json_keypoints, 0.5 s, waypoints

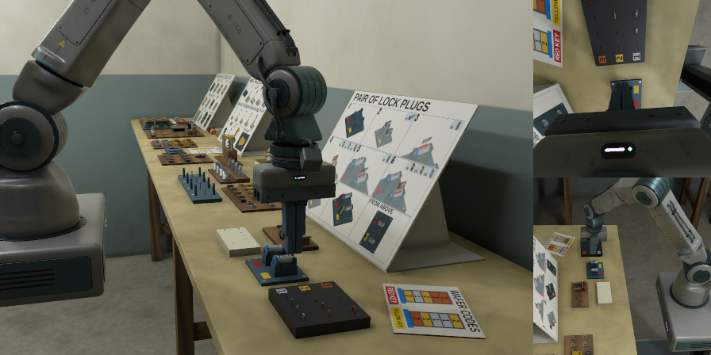R 445 -247 66, 1 1 -100, -100 -1 -1, 0. Camera 205 -948 331, 27 94 -22, 96 -27 0
{"arm": {"points": [444.5, -247.5, 186.3, 455.7, -246.6, 66.4, 435.3, -246.9, 66.2]}}

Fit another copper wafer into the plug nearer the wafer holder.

{"arm": {"points": [435.2, -217.4, 177.1, 445.9, -216.1, 57.2, 425.9, -216.4, 57.0]}}
